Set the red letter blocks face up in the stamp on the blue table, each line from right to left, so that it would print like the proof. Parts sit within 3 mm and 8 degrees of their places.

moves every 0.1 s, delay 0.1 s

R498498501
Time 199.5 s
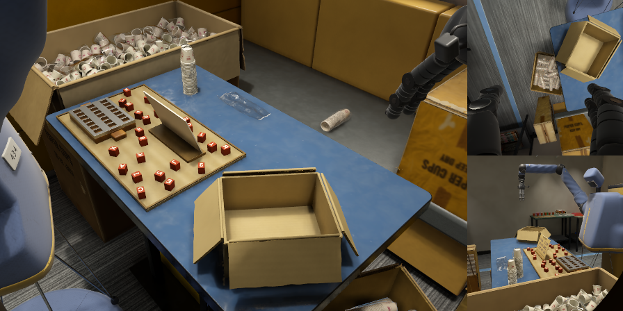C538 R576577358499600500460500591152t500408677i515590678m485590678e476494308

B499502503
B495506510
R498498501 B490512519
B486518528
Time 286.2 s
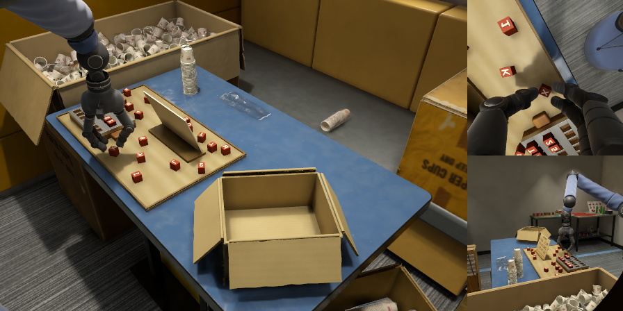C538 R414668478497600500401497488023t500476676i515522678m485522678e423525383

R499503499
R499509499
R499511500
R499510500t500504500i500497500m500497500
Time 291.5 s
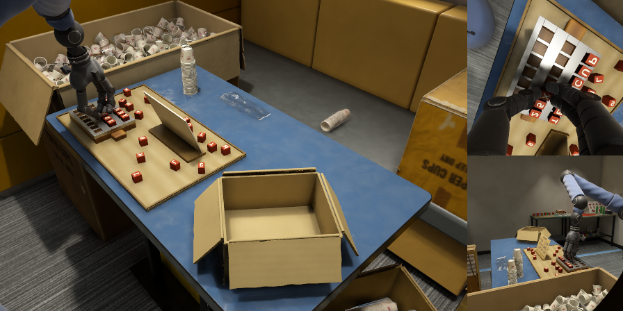C538 R396667517509599508542489590011t500482676i515510676m485521679e426530423

R499490500
R500487501500500501500m500499500
R502488503500500502500t500497500i500506501m500500499
R506492507500500503500i500508502
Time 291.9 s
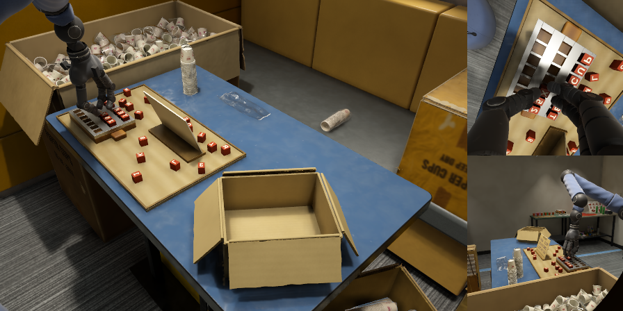C538 R396663518508599508542490590015t500481676i515513676m485522679e426529421

R508495510t500497501i500507502
R506499509499500502500i500505501
R503502506499500502500
R501504502t500499500
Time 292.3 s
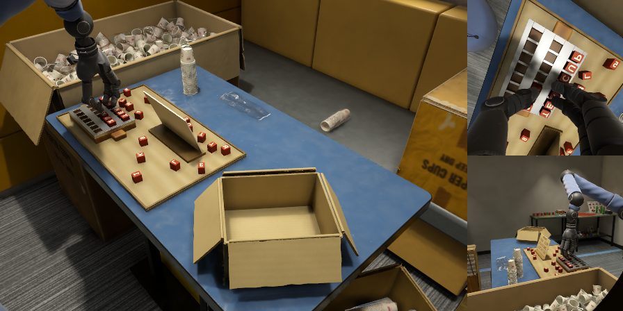C538 R399662522504600507543492590022t500477677i515521678m485522678e426529422

R499505499
R499505498501500500500
R498505497
R499504497
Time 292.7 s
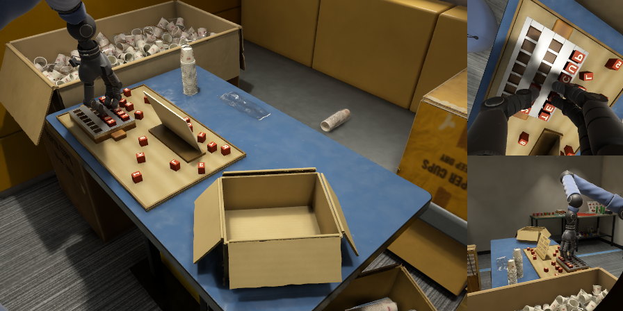C538 R399664522503600507543492590021t500479676i515522678m485522678e427531422

hold
Rt500495502
hold
R499502499t500494503
R499498499t500493503
R499493499500499500500
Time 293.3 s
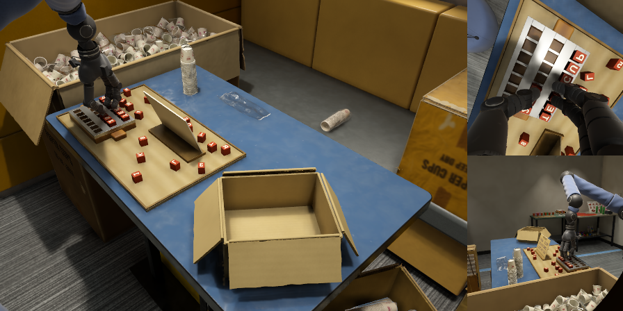C538 R399665522503600507543493590020t500480675i515522678m485522678e427531422

R500492500500496500500t500494502
R501493503500492499500t500499500
R504495508500486499500t500503499
R507496512499479499500
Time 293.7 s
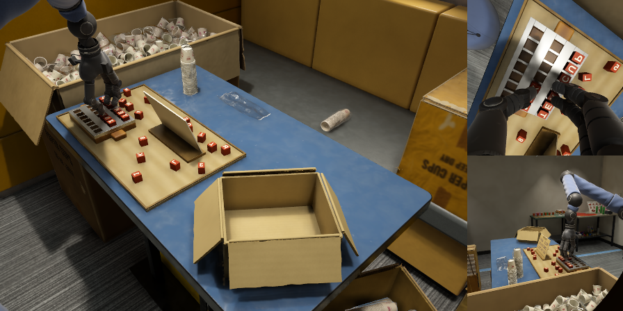C538 R400663522503600507537493593027t500473678i515522678m485522678e427530422

R511497515499472499500
R513497517499468498500
R514498518499466498500
R515498518498465499500e489490521
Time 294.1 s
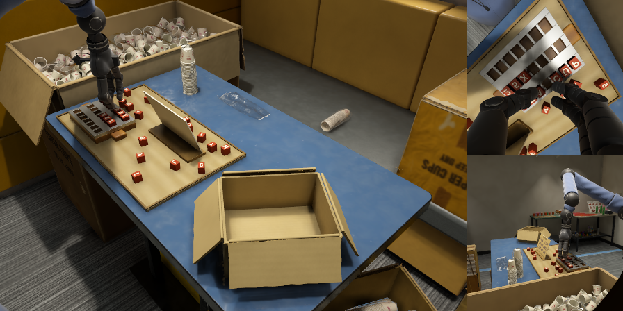C538 R405662529502600506498494600024t500476677i515522678m485522678e424526427

R516498518499465499500e489491521
R515498518499466499500
R515498517499466499500
R515499518500465499500
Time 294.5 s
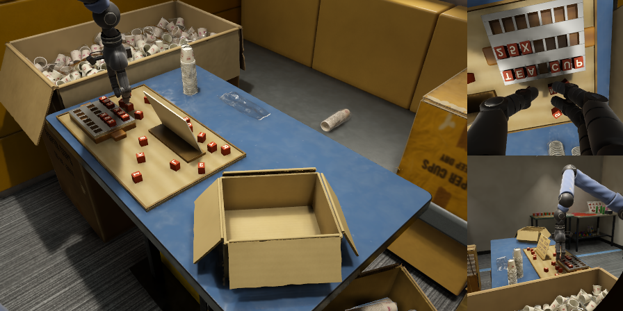C538 R412662537500600503448497585024t500476677i515522678m485522678e418522437

R515500518500465499500
R515501518500466500500
R514504519500466500500
R514508518500466499500e498511523
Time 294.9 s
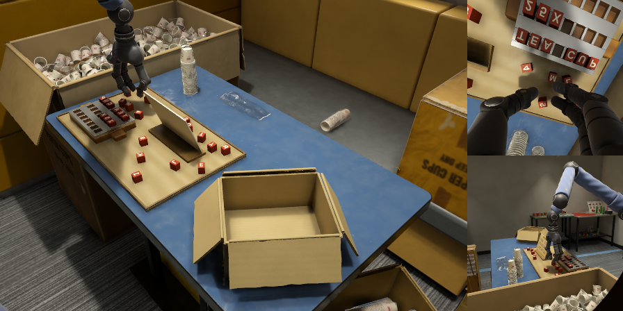C538 R419663545498600502412498548024t500476677i515522678m485522678e413519446

R512509515500470499500e501514520
R510509511500475500500
R505505508501482500500
R502502504501490500500e504509506
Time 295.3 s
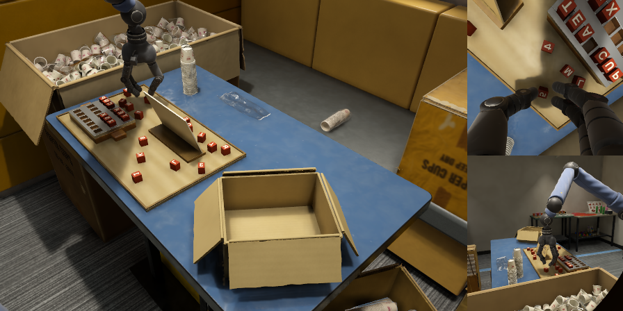C538 R425667552497600500400497504024t500476677i515522678m485522678e411521455

R501500501501496500500e506510502
Re503507503
hold
hold
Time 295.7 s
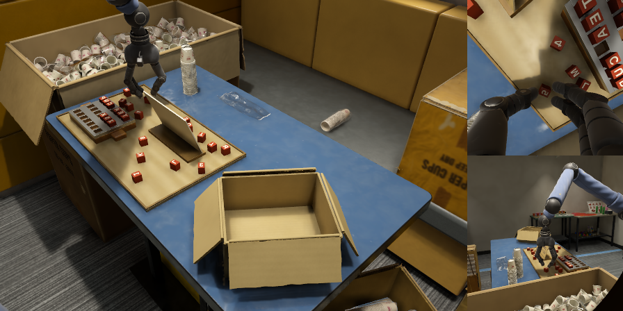C538 R426668553497600501400497495024t500476677i515522678m485522678e412523456

R498503499
R499508499500499499500
R500511499
R499510500500500500500t500505499i500497500m500496500
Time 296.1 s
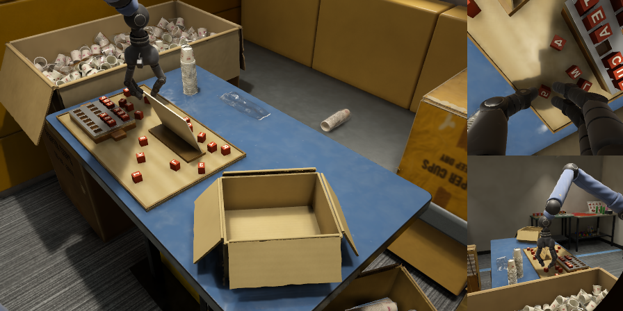C538 R426670553498600501400498494024t500476677i515522678m485522678e412524457

R499506500i500496500
R499501499t500505500i500496500m500496500
Rt500499500i500496500m500501500
R499499499i500496500m500501500
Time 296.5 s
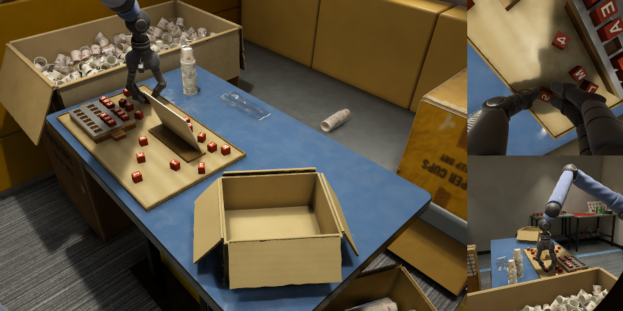C538 R426674554498600501400498494018t500480676i515519678m485520678e413525458

Rt500501500i500499500m500499500
R499499499t500505499i500499499m500496499
R498497498500503500500t500509497i500497498m500494498
R497495497500508500500t500510496i500495498m500492497
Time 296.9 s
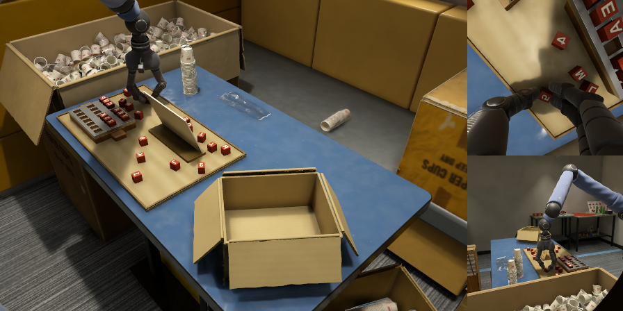C538 R426674553498600501400498494016t500480676i515516678m485520678e413526458

R493492494500515499500t500508497
R489489491500521499500m500490497
R484485486500527499500
R481482483500532499500
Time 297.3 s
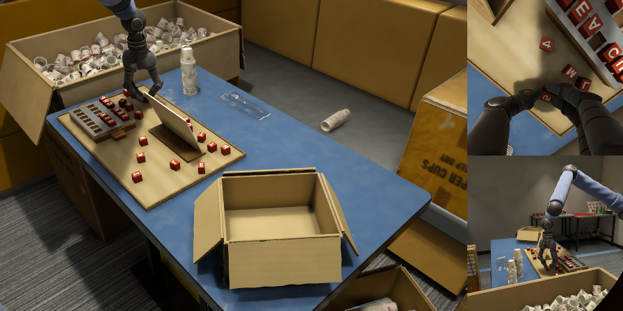C538 R424672551499600501401499515011t500483675i515511676m485521678e415526454

R479481481500533500500
R477481481500534500500
R477484480500534500500
R477487480501534500500
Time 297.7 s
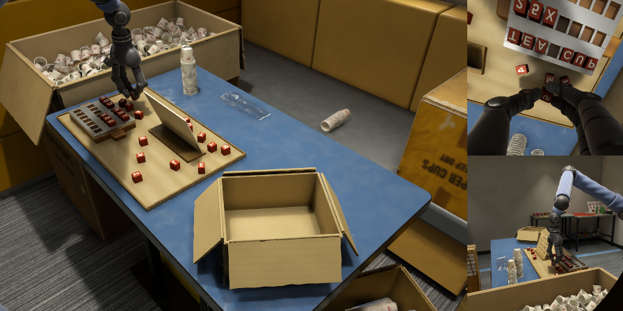C538 R416665545500600502417499555011t500483675i515511676m485521678e419525443

R477491479501534500500
R477494479501534500500
R478496480501534500500
R478498479501534500500
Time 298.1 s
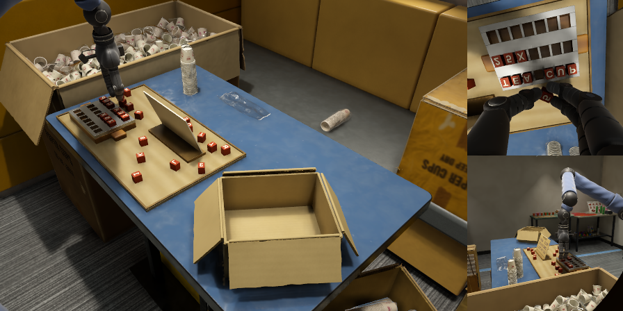C538 R405660535503600504461498592011t500483675i515511676m485521678e423528434

R478498480501534500500
R479499480502533500500
R481501482502530501500
R485502485501525501500
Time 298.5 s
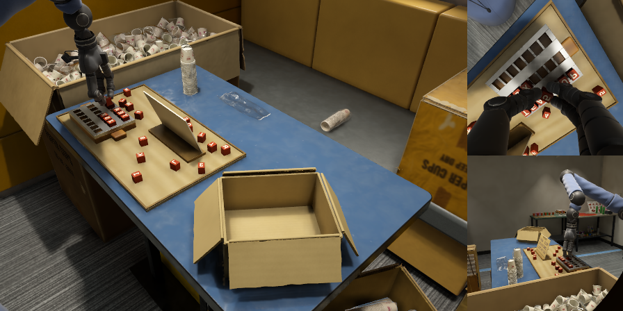C538 R396660527505600504511495599011t500483675i515511676m485521678e426530429

R490503490501517501500
R493503494501510500500
R496501497500505500500
hold
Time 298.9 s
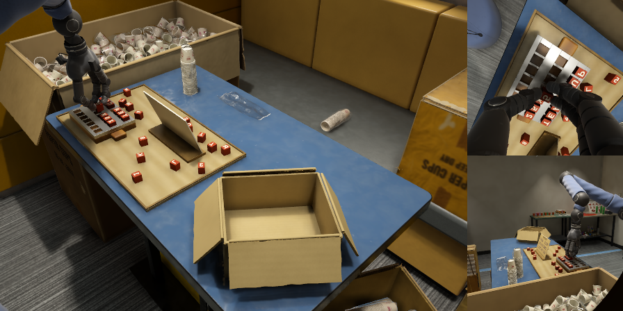C538 R391662522506600505538493592011t500483675i515511676m485521678e427533427

hold
hold
R500499499
R500501499501500499500
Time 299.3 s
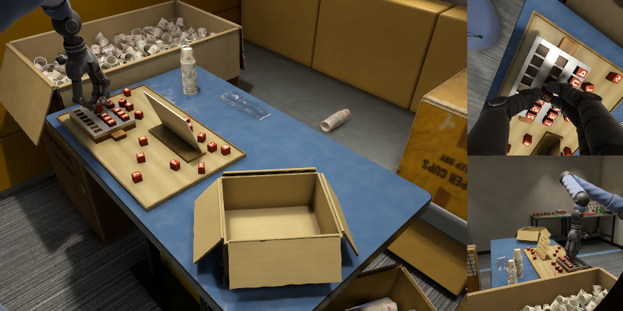C538 R391662522506600504539494592011t500483675i515511676m485521678e427532427

R500503499
R500503498
R499503499
R499504499
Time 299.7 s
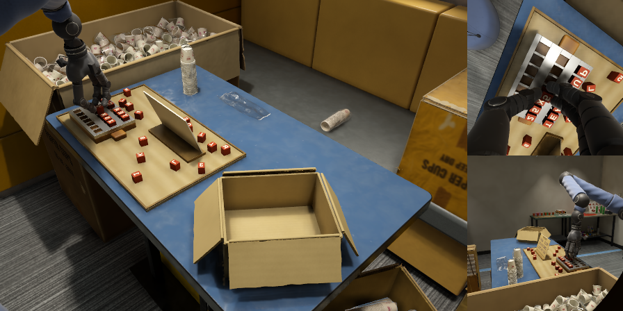C538 R392664522507600505539493592011t500483675i515511676m485521678e427533427

R499504500
R499503500501501500500t500506498m500489496
R499503499
R499503499
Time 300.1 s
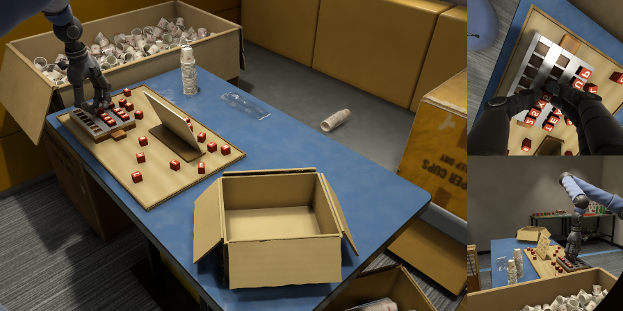C538 R392666522507600506540492591011t500483676i515511676m485520678e428534428

R499502499
hold
hold
hold
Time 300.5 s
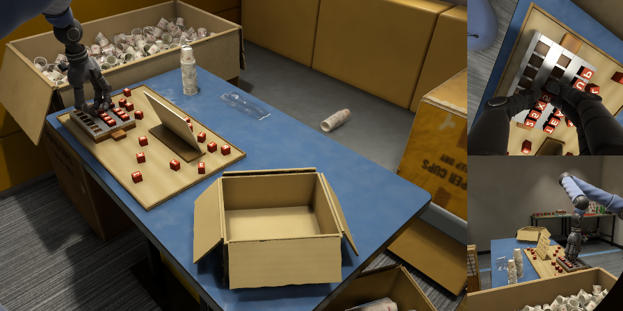C538 R392667522507600506540492591011t500483676i515511676m485520678e428535428

R499499500t500503499m500494498
R500499500t500499500m500499500
R500499500i500502500m500501500
R500498500t500499500m500501500
R499493500
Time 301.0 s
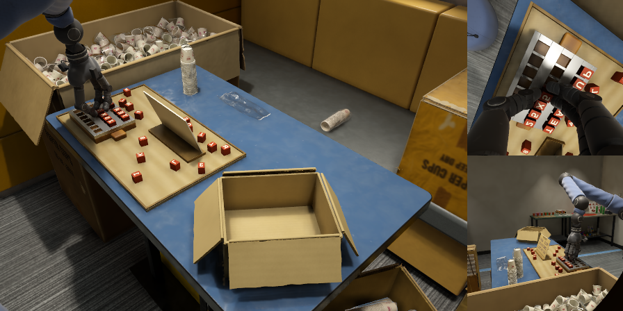C538 R392667522507600506540492591013t500481676i515511676m485521678e428535428

R499488500
R500485501500499501500
R502485503t500499499i500502500
R505490507501500501500t500498500i500506501
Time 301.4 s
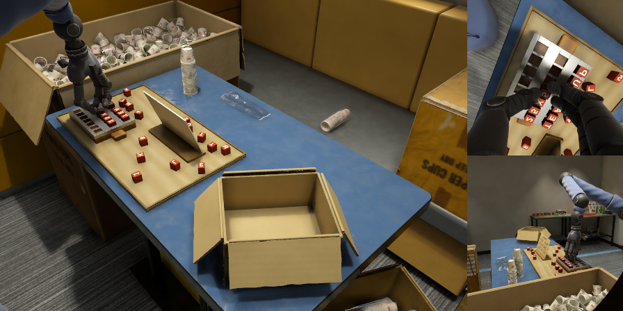C538 R392664522506600506540492591014t500480676i515513676m485522678e428534427

R507495510501500502500t500497501i500507502
R506499509i500506502
R504502506501500501500i500504501
R501504502t500499500
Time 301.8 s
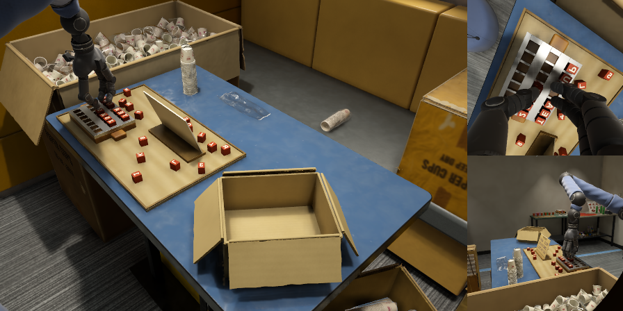C538 R395661526504600507540492591019t500478676i515519677m485522678e428534426

R499507499t500499500
R498507498500500500500
R498507497
Rt500498501
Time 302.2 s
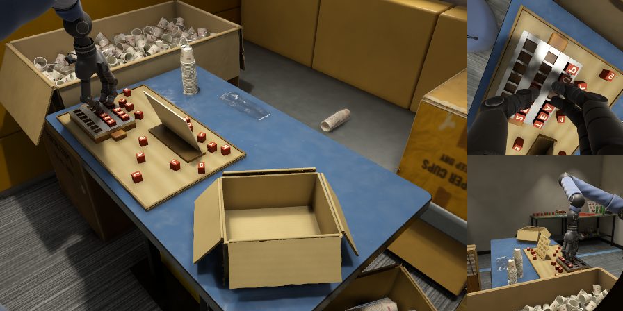C538 R395664527503600507540492591021t500478676i515521678m485522678e429536427

Rt500495502
hold
Rt500493503
R499502499t500492503
R499498499
R499493499t500491503
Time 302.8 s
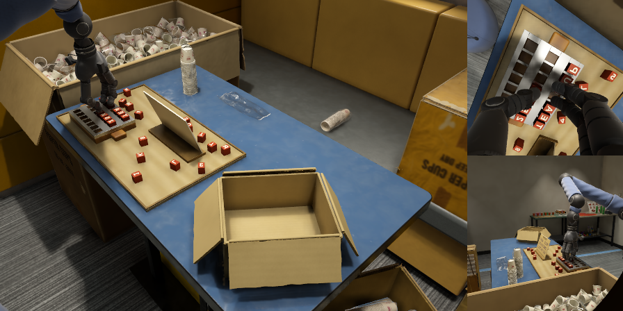C538 R395665526503600507540493591019t500480675i515521678m485522678e429536427

R499492501500497500500
R500493505500492499500t500500501
R501495511499485499500t500504499
R502495517499479499500
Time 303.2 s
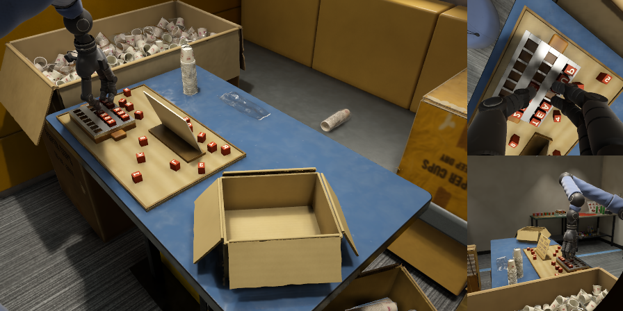C538 R396662528503600507532493594026t500473678i515521678m485522678e428534427

R503496524499473499500
R505498528499468499500
R506499531499466499500
R506498532499466499500
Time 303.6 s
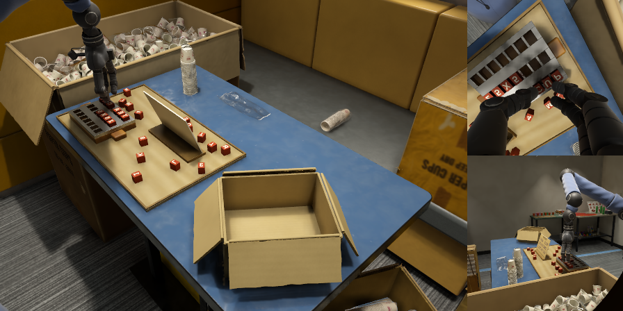C538 R398662539501600505489495599023t500476677i515521678m485522678e423529437

R505500532499466499500
R505502531499466499500
R506506531500466499500
R505508530500467500500
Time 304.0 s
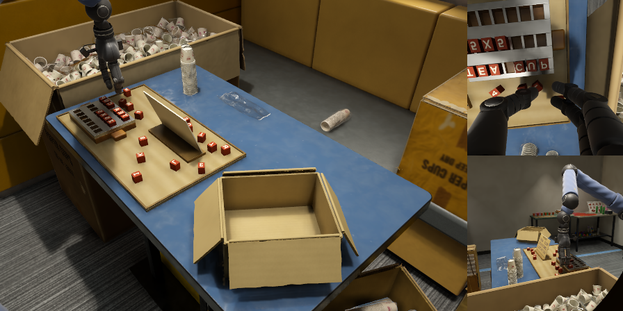C538 R401663552500600503447498585023t500476677i515521678m485522678e415524452

R504509526500471500500e490506529
R503507521501476500500e499515521
R502505513501483500500e502514513
R502502507501490499500e500508509
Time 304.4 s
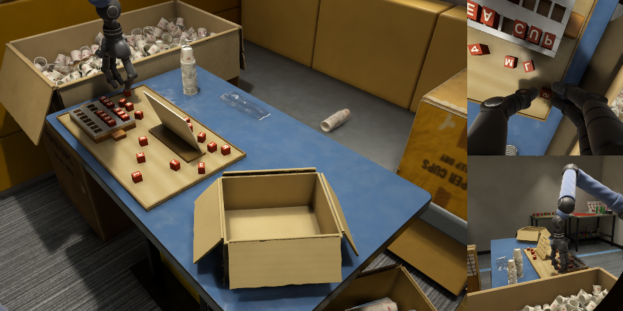C538 R403668564498600502414497551023t500476677i515521678m485522678e411526464

R499499503501495499500
hold
R499499499500500500500
hold
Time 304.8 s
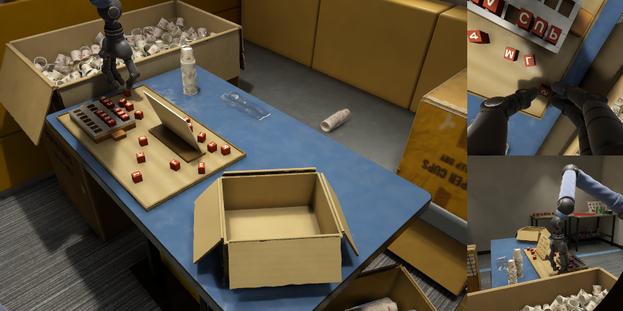C538 R403668566499600502411498545023t500476677i515521678m485522678e410527466

hold
R499503499
R500508499
R500511499
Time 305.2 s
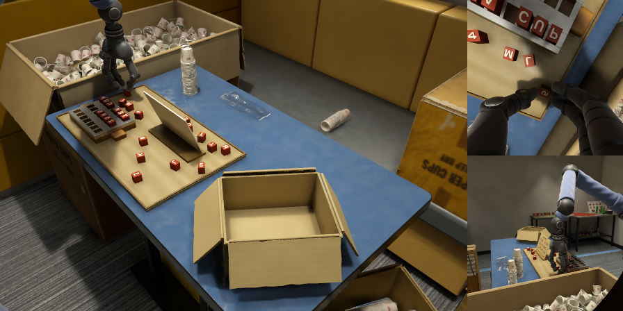C538 R404670566498600502411498545023t500476677i515521678m485522678e410528466

R499510499t500505499i500497500m500496500
R499506499t500506499i500496500m500495500
R499502499t500505500
Rt500499500i500496500m500501500
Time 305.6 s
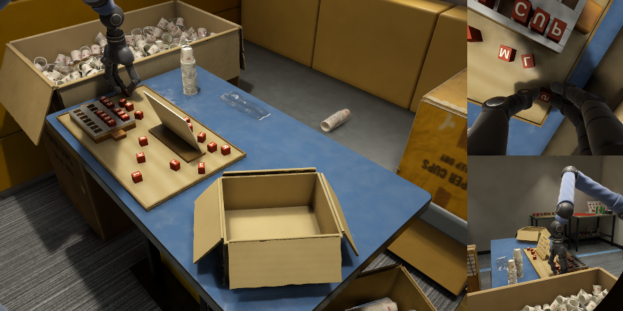C538 R404674566498600502411498545017t500480676i515519678m485519678e411530467

Ri500496501m500501500
Rt500501500i500500501m500499500
R499499499500501500500t500505499i500499499m500496499
R498496497500504500500t500509498i500497498m500493498
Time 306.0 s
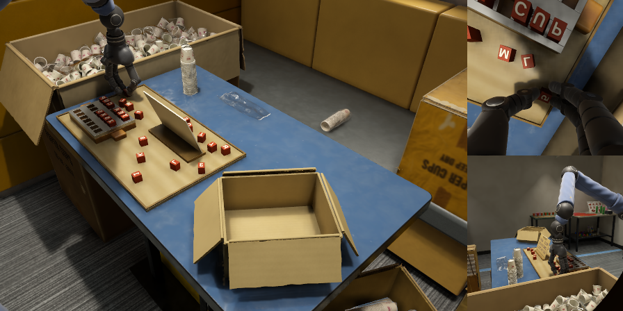C538 R404674566498600502411498545016t500479677i515516678m485520678e411530467

R497493494500507500500t500510496i500495497m500491497
R494488488500514500500
R491483481500521499500i500497499m500489497
R489478475500527499500t500507498
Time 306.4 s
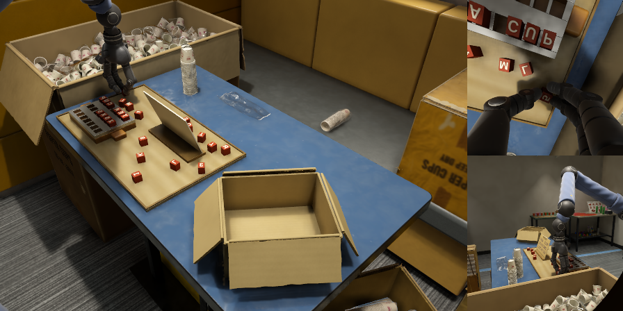C538 R402671562499600502420498559011t500483676i515512676m485520678e413530464

R487476470500532499500
R487479467501534500500m500488496
R487483467501534500500
R487489467500534500500
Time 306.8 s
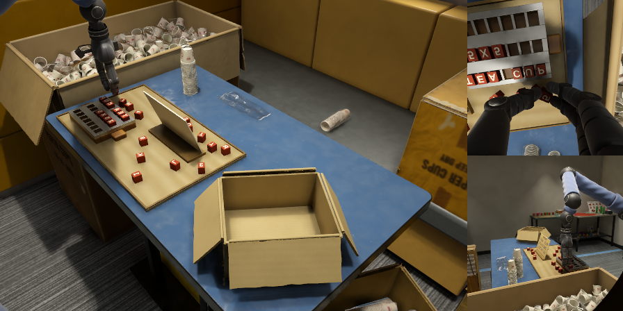C538 R397662549501600504456497590010t500483676i515511675m485520679e419529450

R486493467500534499500
R486497468501533500500
R486499469502533500500
R488502472501530500500
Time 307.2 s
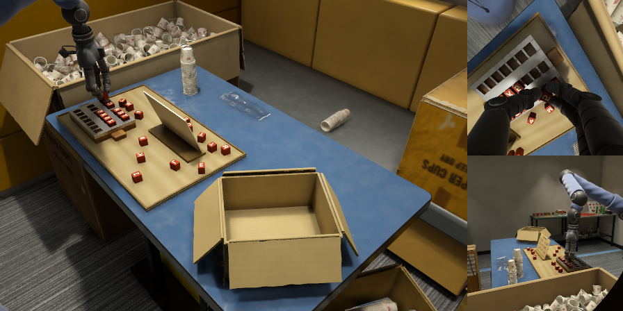C538 R391660535504600505505495600010t500483676i515511675m485520679e424531439

R489504478501524500500
R492504486500517500500
R494503491500510500500
hold
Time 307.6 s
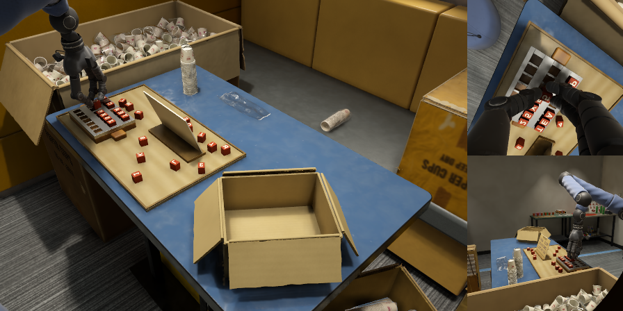C538 R387662527506600505537493593010t500483676i515510675m485520679e427534433

R499499498500501500500
R499498499
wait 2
R500500500500502501500
R500502500500505501500
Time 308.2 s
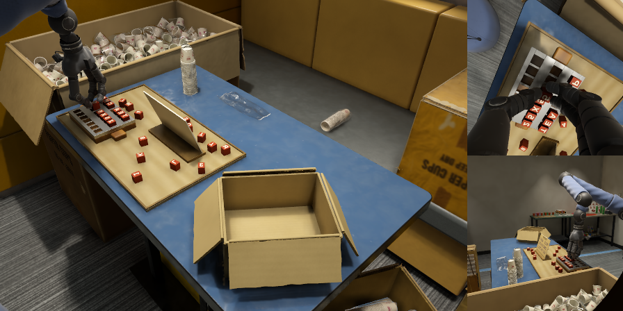C538 R387662527506600505539493592010t500483676i515510675m485520679e427534433

R500503500
R499503500
R499503500
R499504499
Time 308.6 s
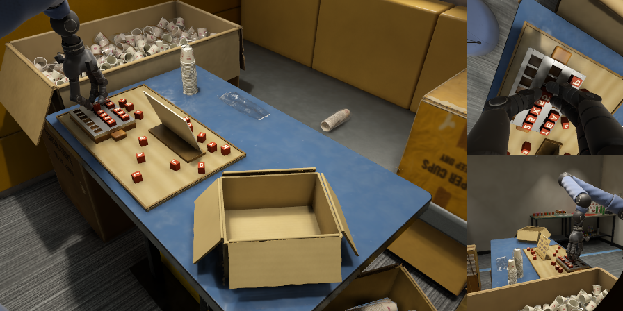C538 R387664527505600504543494590010t500483676i515510675m485520679e427535434

R499504499
R499504499
R499503499
R499503499
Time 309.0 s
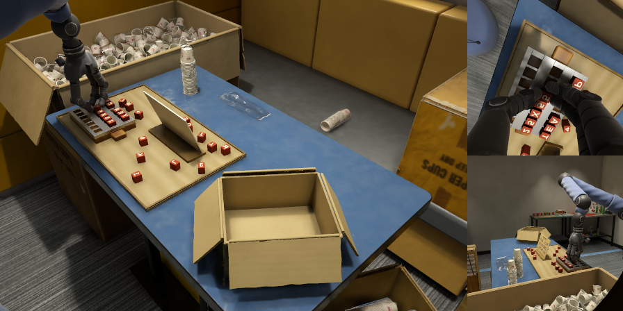C538 R387666527505600504543494590010t500483676i515510675m485520679e428536435

hold
hold
hold
R499499500t500503499m500494498
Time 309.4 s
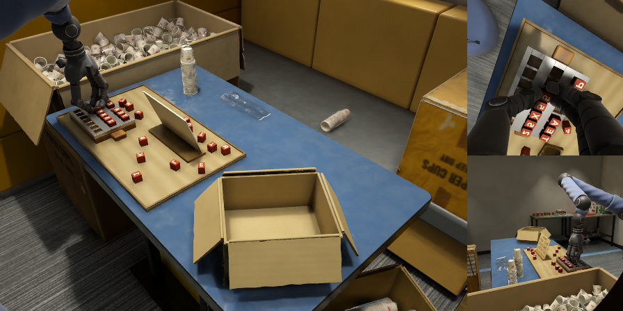C538 R387667527505600504543494590010t500483676i515510675m485520679e428537435

R500499500t500500499m500499500
Rt500498500i500502500m500501500
R500497500t500498500i500503500m500502500
R499493500
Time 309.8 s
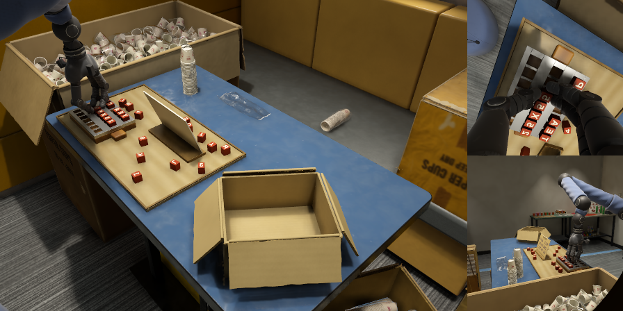C538 R388668527505600504543494590013t500481676i515511675m485521679e428537435

R499489500
R500487501501500500500m500499500
R502487503501500501500t500498500i500505501m500501500
R506491506t500497500i500507501m500500499
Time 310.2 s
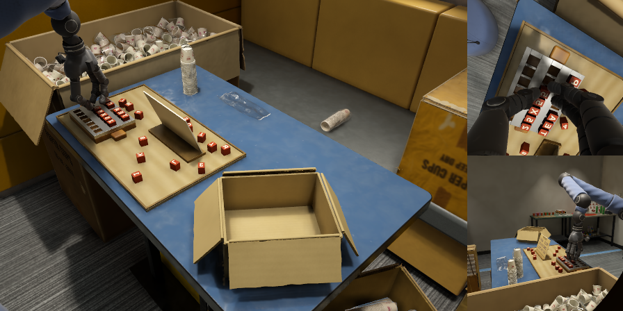C538 R388664528505600505543493590015t500480676i515513676m485522679e428536433

R508495509501500501500i500507502
R506499508e505509499
R504501505501500501500e505510499
R501503501i500502501
